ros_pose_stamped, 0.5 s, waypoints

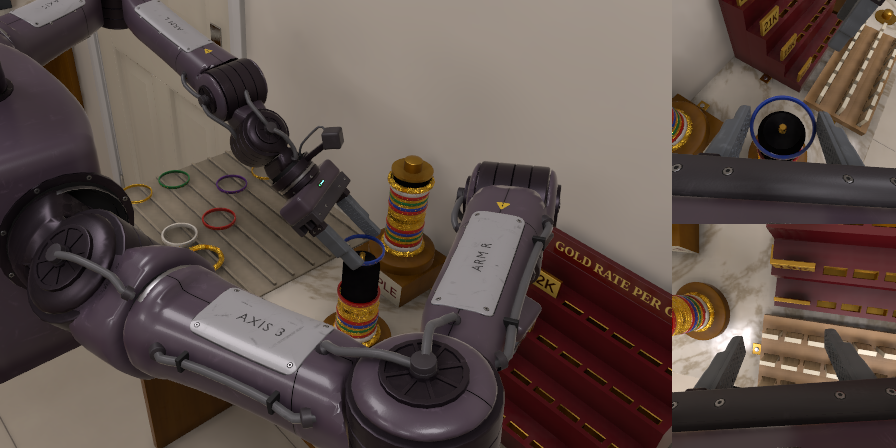R 474 -345 168, 19 20 -96, 21 -97 -16, 78. L 462 -145 202, 36 -67 -64, -88 -47 -1, 64. Base. Camera -62 -659 797, 54 59 -61, 76 -65 5
right_pose: {position: {x: 0.4736, y: -0.3451, z: 0.1680}, orientation: {x: -0.986, y: -0.096, z: -0.107, w: 0.089}}
right_gripper: {position: 0.0780}
left_pose: {position: {x: 0.4619, y: -0.1448, z: 0.2015}, orientation: {x: 0.777, y: -0.467, z: 0.364, w: 0.215}}
left_gripper: {position: 0.0643}
base: {forward: 0.0000, left: 0.0000, turn_left: 0.000}

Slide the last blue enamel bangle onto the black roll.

right_pose: {position: {x: 0.4737, y: -0.3445, z: 0.1681}, orientation: {x: -0.986, y: -0.092, z: -0.107, w: 0.085}}
left_pose: {position: {x: 0.4619, y: -0.1448, z: 0.1335}, orientation: {x: 0.777, y: -0.467, z: 0.363, w: 0.216}}
left_gripper: {position: 0.0843}
base: {forward: 0.0001, left: -0.0001, turn_left: 0.000}
